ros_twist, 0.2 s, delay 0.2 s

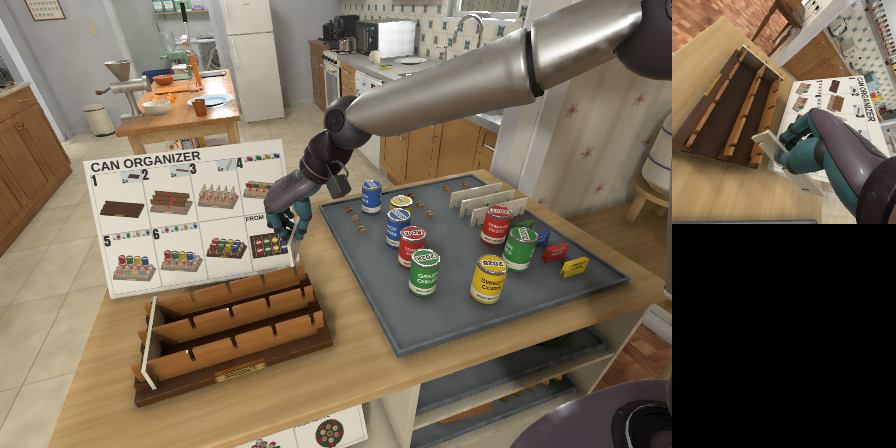R 539 325 163, 16 -6 -99, 22 98 -2, 2, tips 15 38 125, 21 55 126, 5 54 125, -13 50 122, -27 51 109. Base. Camera 32 382 528, 79 -22 -57, -30 -95 -5

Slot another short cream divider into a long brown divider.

twist: {linear: {x: -0.108, y: 0.249, z: -0.008}, angular: {x: 0.00, y: 0.02, z: 0.64}}
gripper: {position: 0.000}
thumb: {thumb_x: 0.000, thumb_y: 0.000, thumb_z: 0.000}
index: {index_x: 0.000, index_y: 0.000, index_z: 0.000}
middle: {middle_x: 0.000, middle_y: 0.000, middle_z: 0.000}
ring: {ring_x: 0.000, ring_y: 0.000, ring_z: 0.000}
little: {little_x: 0.000, little_y: 0.000, little_z: 0.000}
cmd_vel: {linear: {x: 0.000, y: 0.000}, angular: {z: 0.00}}
